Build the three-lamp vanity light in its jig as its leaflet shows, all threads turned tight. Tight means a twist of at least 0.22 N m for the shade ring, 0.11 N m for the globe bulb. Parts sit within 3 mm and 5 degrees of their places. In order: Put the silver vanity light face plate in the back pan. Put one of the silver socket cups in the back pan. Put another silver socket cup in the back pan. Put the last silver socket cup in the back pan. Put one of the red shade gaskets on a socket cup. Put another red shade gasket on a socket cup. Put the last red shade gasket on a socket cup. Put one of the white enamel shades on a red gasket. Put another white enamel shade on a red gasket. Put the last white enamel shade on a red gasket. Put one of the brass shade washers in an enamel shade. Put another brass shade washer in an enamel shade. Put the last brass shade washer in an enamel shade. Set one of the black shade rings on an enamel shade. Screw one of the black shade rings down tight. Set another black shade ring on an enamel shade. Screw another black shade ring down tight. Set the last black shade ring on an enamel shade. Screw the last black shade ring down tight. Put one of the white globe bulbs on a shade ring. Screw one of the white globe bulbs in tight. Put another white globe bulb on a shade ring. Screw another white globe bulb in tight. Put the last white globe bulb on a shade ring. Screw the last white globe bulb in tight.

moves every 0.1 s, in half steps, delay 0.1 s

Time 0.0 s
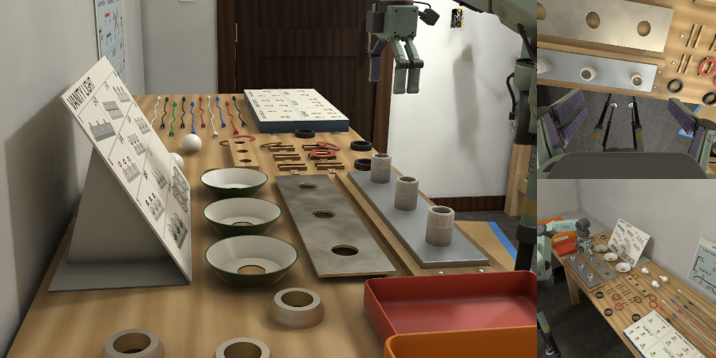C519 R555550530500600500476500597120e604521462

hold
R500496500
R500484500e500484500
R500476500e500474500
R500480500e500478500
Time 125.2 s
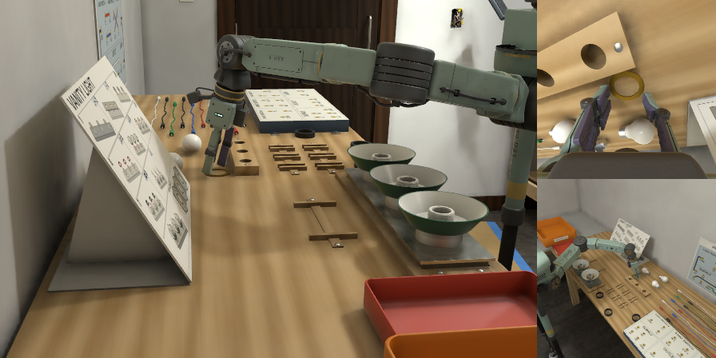C519 R470596568476596512475505403052e554539502

hold
hold
hold
R500502500500488500512
R501506499500478500500
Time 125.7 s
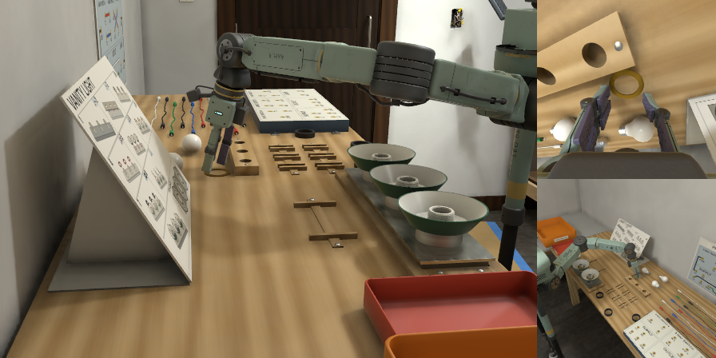C519 R470596568476596512474505403052e554539502

R503510500500480500500
R503514500500488500500
R500514500500494500500
R500512500
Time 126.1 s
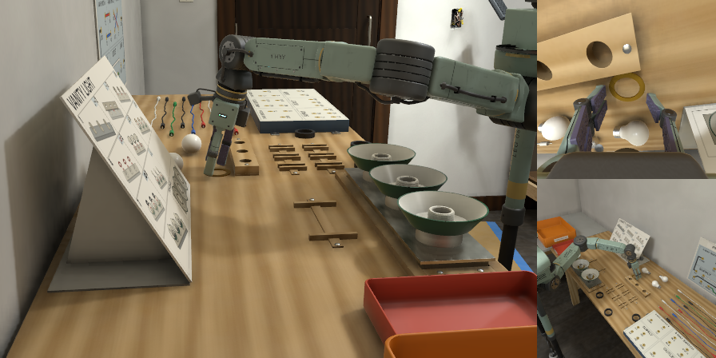C519 R471598568474596509487505401064e554538503

hold
hold
R500506500501500499488
hold
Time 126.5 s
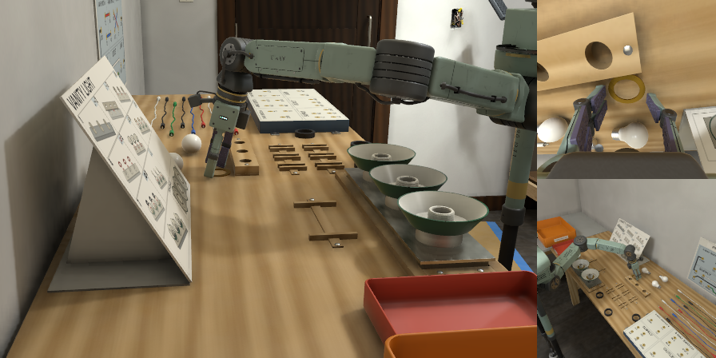C519 R471598568474596508488505401064e554538503

hold
hold
hold
hold
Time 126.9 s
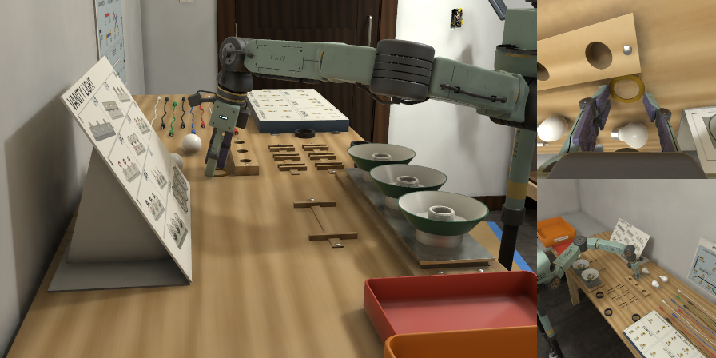C519 R471598568474596508488505401054e554538503

R499506501
R499494501
R499484501
R500484500
hold
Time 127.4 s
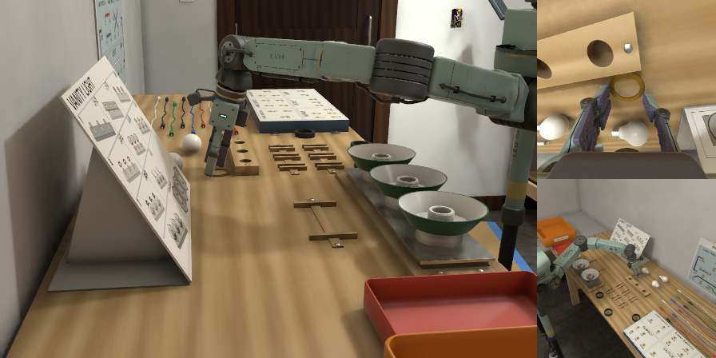C519 R470597568475596508488506401053e554538503

hold
hold
hold
R501502499500486500511
R500506497500472500500
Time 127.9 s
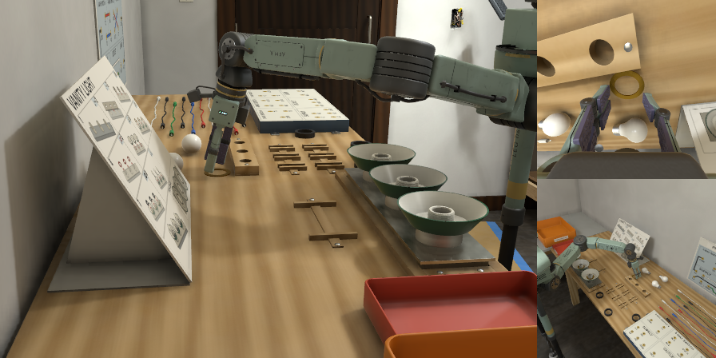C519 R471596568475596509488506401053e554537503

R499508499500470500500
R500510500499476499500
R501512499
R501512499500496500500
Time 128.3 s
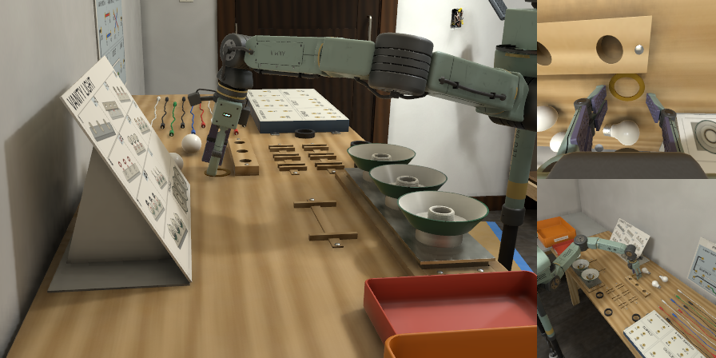C519 R471597567474596503507505400064e554536504

R499508499
R500506500
hold
R500506500500500500489
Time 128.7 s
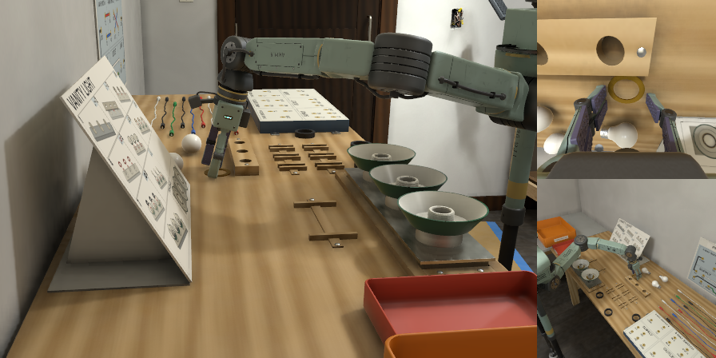C519 R471598567474596502509505401064e553536505

hold
hold
hold
R500506497
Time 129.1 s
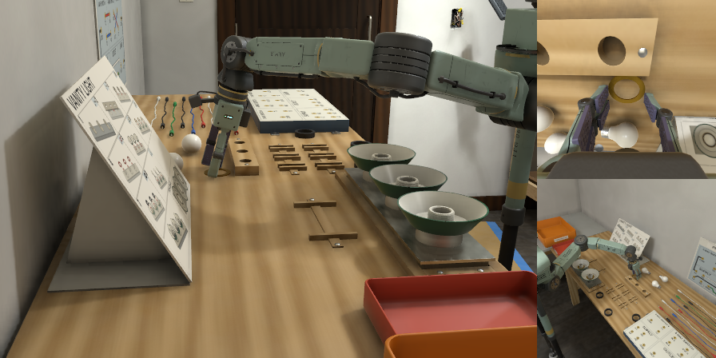C519 R471598568473596502509505401056e553536505

R499494499
R499484499500500500496
R500482500
hold
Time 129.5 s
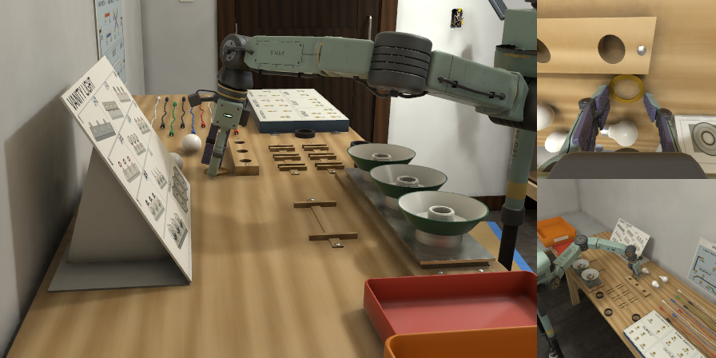C519 R470597567474596503510505401054e553535505

hold
hold
hold
R496502502500512500512
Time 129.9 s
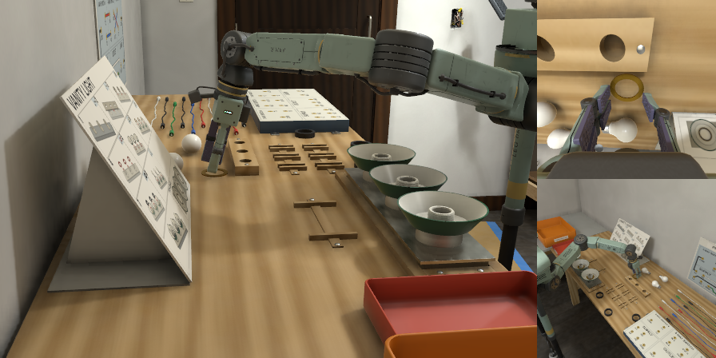C519 R471596567473596503510505401052e554535505

R492506500500522500500
R492512500500520500500
R494514500500514500500
R497512500
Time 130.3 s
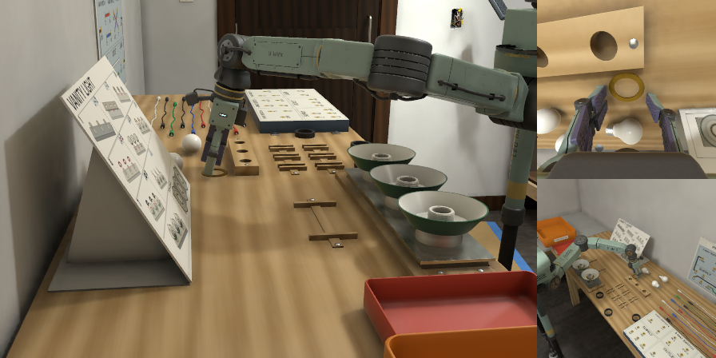C519 R469597567474596506497505400064e553537504

R500510500
hold
R500506500
R500506500501500499489
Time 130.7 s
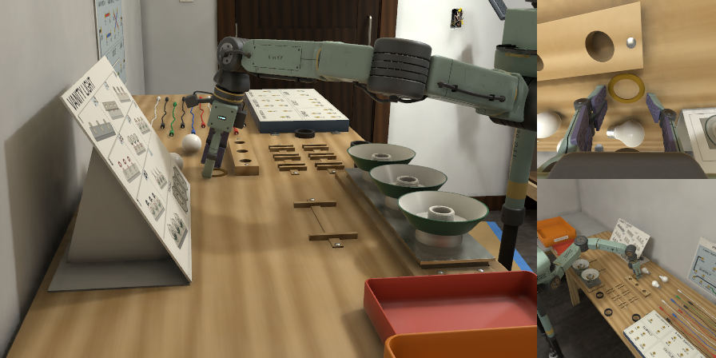C519 R469598567474596506495505400064e553538504

hold
hold
hold
R500506503
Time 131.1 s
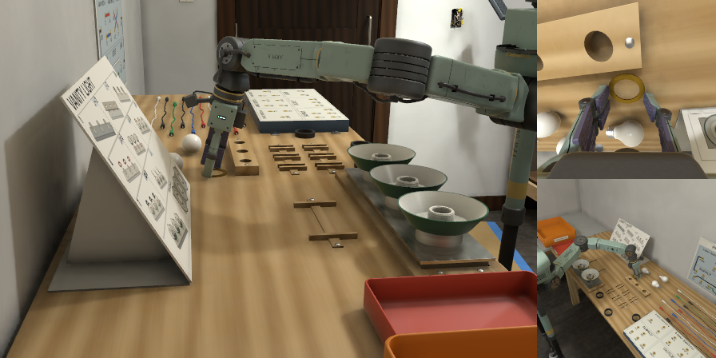C519 R469598567474596506495505400055e553538504

R500494503
R500484503500500500497
R500484500
hold
